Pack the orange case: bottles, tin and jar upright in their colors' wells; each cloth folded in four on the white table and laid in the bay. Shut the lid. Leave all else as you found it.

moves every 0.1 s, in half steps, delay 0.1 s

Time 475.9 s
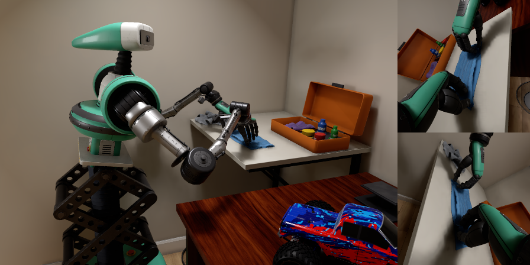C517 R554614592529595513509484598023t515528624i521567625m504565625r487567622l472569610e504603493 L539614630512599510410506543023t515471624i521433625m504435627r487435622l471433610e445611661

R501494494m500502500 L498494504500498500500l501496499
R501496494 L499494503500496500500
R501496494 L499494503
R499496496 L497496502502498499500
R501496497 L498496501
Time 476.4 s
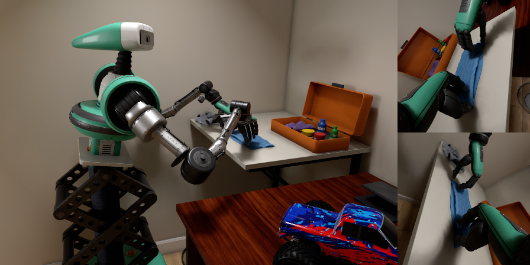C517 R555613591529595513509484598028t515525624i521568626m504568625r487568621l472570610e504602492 L538613631511599511409506541029t515475625i521431625m504432625r488431621l472429609e445611661

hold
hold
hold
R504476495502496503500 L502486503498490501500
R507454488504494507500 L506472506497480502500
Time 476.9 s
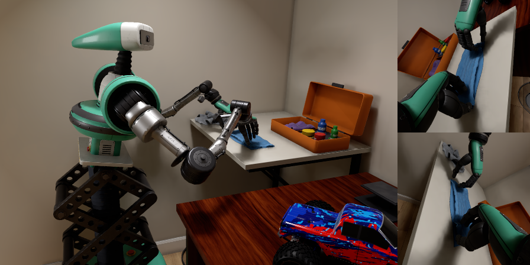C517 R555611590528595514508484598028t515525624i521568626m504568625r487568621l472570610e505602492 L538612631511599511408506538029t515475625i521431625m504432625r488431621l472429609e445611661

R511448483505496508500 L509466506498476501500
R511458481504496509500 L509472506498476501500
R513466480505496508500 L509482506498476501500
R514474477507498507500 L509490506498476501500
R515480471507498507500 L510494505498476501500
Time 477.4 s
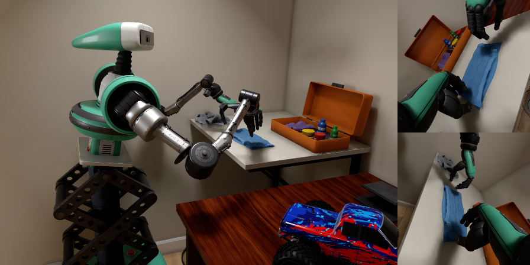C517 R558601585520596519506479598028t515525624i521568626m504568625r487568621l472570610e507598492 L541606633508599511402506517029t515475625i521431625m504432625r488431621l472429609e450608659

R515482469504498507500 L510496505499476503500
R517482467504500507500 L509496506501476502500
R517480465507500507500 L508496505500476500500
R519484459507498507500 L508496505500476500500
R520486458506498506500 L510496505498476501500
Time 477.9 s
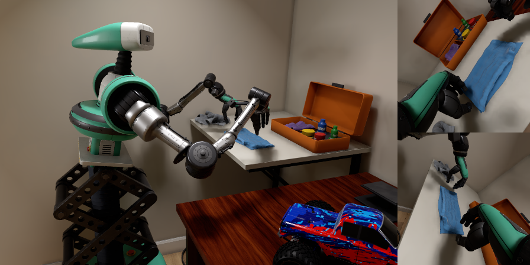C517 R562596577514596525506474596028t515525624i521568626m504568625r487568621l472570610e507596489 L543605634504599511400505496029t515475625i521431625m504432625r488431621l472429609e453607657

R521486455506498506500 L510498505498476501500
R523488451504498507500 L510498505500476500500
R524490449505500508500 L509498503500478500500
R525490448507500507500 L509498503498478501500
R525492443506498506500 L509498506499476503500e515484497
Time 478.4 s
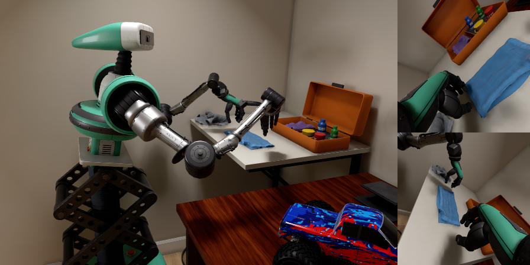C517 R568593565508595530507470595028t515525624i521568626m504568625r487568621l472570610e506594486 L546605636501599510403504475029t515475625i521431625m504432625r488431621l472429609e457605654

R527494442506498506500 L510498505501476502500e515478505
R522496450504500507500 L508498505500480500500e512482504
R519498459503500505500 L507498503500484500500
R512498471 L504498502500490500500
R507498481501498502500 L503500501500494500500
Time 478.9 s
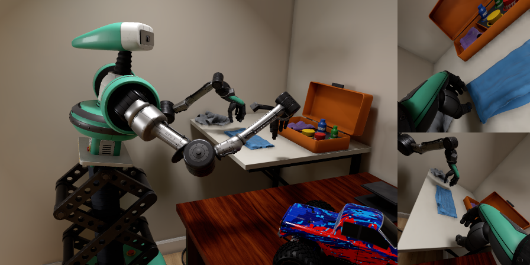C517 R574592552503594534507465594028t515525624i521568626m504568625r487568621l472570610e506592483 L548604637498599510410503457029t515475625i521431625m504432625r488431621l472429609e461601654

R503498491
R502500499500500500500
R500500500
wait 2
L499504503500498500500
L499512506500496500500
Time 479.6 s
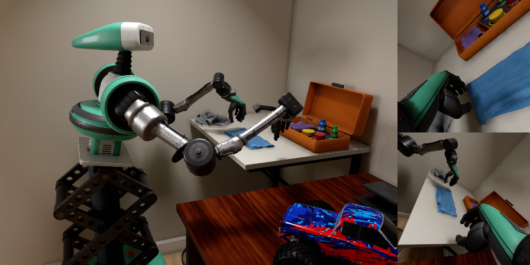C517 R575592550503594535507465593028t515525624i521568626m504568625r487568621l472570610e506592483 L548605637498599510411503455029t515475625i521431625m504432625r488431621l472429609e461601653

L499524506500494500500
L500534507500494500500
L500538507500494500500
L501538504
L501528502
